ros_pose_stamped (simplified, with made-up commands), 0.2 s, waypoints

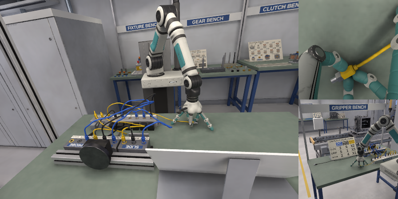R 479 216 1, 0 0 -100, -95 30 0, 15, tips 0 -15 132, 105 -34 136, 9 13 132, -9 13 132, -105 -34 136. Base. Camera 1152 87 473, -90 -14 -41, -10 99 -11
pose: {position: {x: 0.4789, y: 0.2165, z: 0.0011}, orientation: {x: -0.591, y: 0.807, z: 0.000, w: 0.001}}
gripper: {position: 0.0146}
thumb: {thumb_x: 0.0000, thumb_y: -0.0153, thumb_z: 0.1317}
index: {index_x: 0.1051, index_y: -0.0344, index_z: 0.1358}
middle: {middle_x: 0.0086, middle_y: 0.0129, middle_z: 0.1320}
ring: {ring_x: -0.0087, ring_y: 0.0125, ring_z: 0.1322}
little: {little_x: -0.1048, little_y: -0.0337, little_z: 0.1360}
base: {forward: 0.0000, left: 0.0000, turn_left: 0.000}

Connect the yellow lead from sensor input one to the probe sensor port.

pose: {position: {x: 0.4780, y: 0.2157, z: 0.0052}, orientation: {x: -0.590, y: 0.807, z: 0.002, w: -0.002}}
gripper: {position: 0.0003}
thumb: {thumb_x: 0.0000, thumb_y: -0.0085, thumb_z: 0.1269}
index: {index_x: 0.1002, index_y: -0.0330, index_z: 0.1393}
middle: {middle_x: 0.0058, middle_y: 0.0072, middle_z: 0.1285}
ring: {ring_x: -0.0055, ring_y: 0.0064, ring_z: 0.1278}
little: {little_x: -0.0996, little_y: -0.0320, little_z: 0.1396}
